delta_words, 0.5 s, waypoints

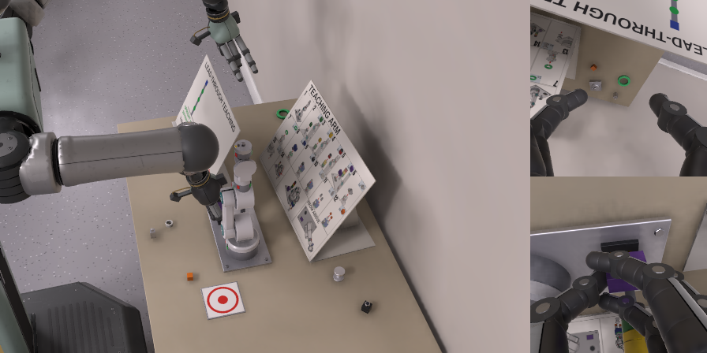R -82 1379 1245, 32 94 15, -26 -6 96, 31, tips 0 -17 144, 23 -17 137, 0 32 147, -23 -15 138. L -66 1115 1578, 18 98 11, -52 0 85, 59, tips 0 39 145, 23 -98 133, 0 -37 146, -23 -103 129. Base. Camera 1432, 2 71 71, 100 -3 0

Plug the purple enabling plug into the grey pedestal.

R down 10 tipaway 0 close 15t500524489i500500500m500460483r500501500 L left 1 open 1t500500500i500496496m500500500r500501501 B500500500
